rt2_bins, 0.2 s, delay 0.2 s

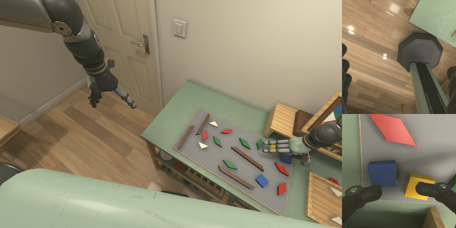R 450 -503 57, 1 1 -100, 20 98 1, 40, tips 0 -30 129, 23 101 131, 0 28 131, -23 98 133. L 427 287 321, 0 0 -100, 0 -100 0, 126, tips 0 76 145, 23 -74 147, 0 -74 147, -23 -74 147. Base. Camera 126 11 732, 57 10 -82, 17 -98 0

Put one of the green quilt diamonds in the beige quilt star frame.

0 143 152 128 129 129 90 175 128 128 128 128 128 128 128 128 128 128 128 128 128 128 128 128 128 128 0 128 128 128 128 128 128 128 128 128 128 128 128 128 128 128
